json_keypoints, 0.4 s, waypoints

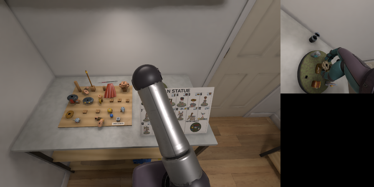R 730 19 81, -3 -21 -98, 97 -24 2, 42, tips 15 19 124, 23 75 125, 6 75 125, -10 40 64, -22 39 57. Base. Camera 22 152 759, 66 -2 -75, -3 -100 0
{"arm": {"points": [733.6, 44.6, 198.6, 700.5, 26.7, 80.6, 760.3, 12.0, 82.1], "thumb": [14.9, 18.5, 124.1], "index": [23.5, 75.0, 125.3], "middle": [6.1, 75.2, 125.0], "ring": [-10.1, 40.4, 64.4], "little": [-21.5, 39.5, 57.5]}, "base": [0.0, 0.0, 0.000]}

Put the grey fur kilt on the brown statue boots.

{"arm": {"points": [730.3, 76.9, 256.1, 696.8, 53.6, 139.2, 756.9, 41.0, 140.6], "thumb": [15.0, 18.3, 124.1], "index": [23.4, 74.8, 125.3], "middle": [6.7, 75.9, 124.9], "ring": [-10.1, 40.6, 65.8], "little": [-21.5, 39.5, 59.4]}, "base": [0.0, 0.1, 0.000]}
